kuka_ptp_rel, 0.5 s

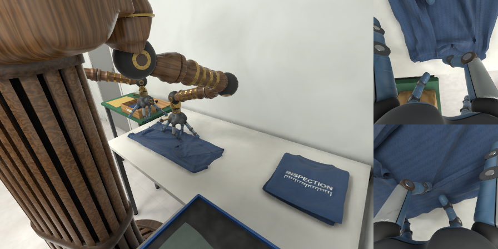R joints 39 69 -112 99 63 -73 74, 615 -127 22, 2 0 -100, 99 -11 2, 33, tips 0 -27 179, 143 0 161, 0 25 179, -142 0 161. L joints 36 77 -107 91 76 -74 72, 700 154 99, 0 0 -100, -97 -24 0, 53, tips 0 37 179, 145 0 159, 0 -36 179, -146 0 158. Torso joints 445. Base. Camera -422 -579 694, 83 31 -47, 31 -95 -8

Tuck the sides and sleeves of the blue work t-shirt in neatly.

R: PTP_REL {A1 -0.33, A2 -0.04, A3 0.42, A4 -1.10, A5 0.38, A6 0.11, A7 -0.88}
R: GRIP(15.6)
R: SET_thumb({thumb_x 0.0, thumb_y 6.9, thumb_z 0.3})
R: SET_middle({middle_x -0.2, middle_y -7.0, middle_z 0.0})
L: GRIP(53.2)
